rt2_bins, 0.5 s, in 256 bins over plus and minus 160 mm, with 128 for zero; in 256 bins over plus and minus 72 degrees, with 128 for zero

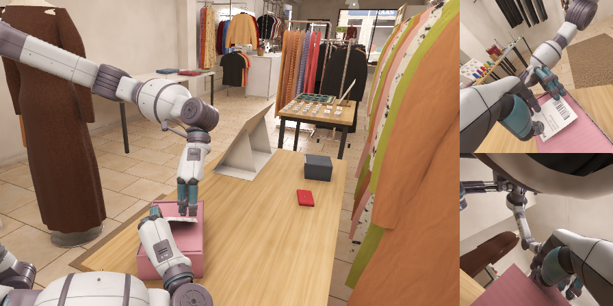R 558 -203 121, 1 96 -28, -29 27 92, 0, tips 21 51 152, 30 65 155, 6 67 154. L 646 -174 148, -5 0 -100, 19 98 -1, 22, tips 22 -37 153, 30 -80 155, 5 -79 155. Base. Camera 566 -841 581, 26 89 -38, 96 -26 4

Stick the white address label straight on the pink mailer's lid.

0 128 128 128 128 128 128 255 128 128 128 128 128 128 128 128 128 126 126 111 128 128 128 206 128 128 128 128 128 128 128 128 128 128 128 128
